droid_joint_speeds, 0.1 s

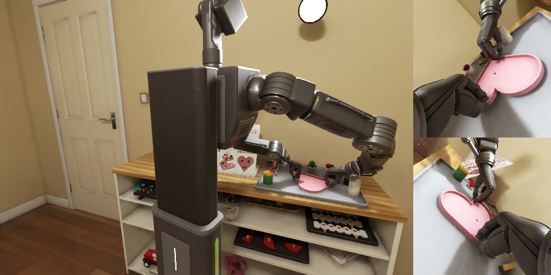R joints 49 56 -80 58 148 -50 -109, 518 -342 20, 16 20 -97, 35 90 25, 0, tips 13 35 102, 19 44 105, 6 44 105, -8 34 52, -17 33 47. L joints 49 -5 -86 65 11 -45 47, 506 -193 27, 21 -5 -98, -72 67 -19, 0, tips 13 -35 104, 20 -45 106, 5 -44 105, -8 -34 53, -17 -33 47. Torso joints 770. Base. Camera -544 -389 463, 80 56 -22, 57 -82 -2

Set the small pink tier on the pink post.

[0.00, 0.00, 0.00, -0.01, 0.00, 0.00, 0.00, 1.00, 0.000, 0.000, 0.000, 0.000, 0.000, 0.000, 0.000, 0.000, 0.000, 0.001, -0.001, -0.022, -0.002, 0.001, -0.014, 0.00, 0.00, 0.00, -0.01, 0.00, 0.00, 0.00, 1.00, 0.000, 0.000, 0.000, 0.000, 0.000, 0.000, 0.000, 0.000, 0.000, 0.001, 0.001, -0.014, -0.005, -0.001, -0.020, 0.000, 0.000, 0.000, 0.00]
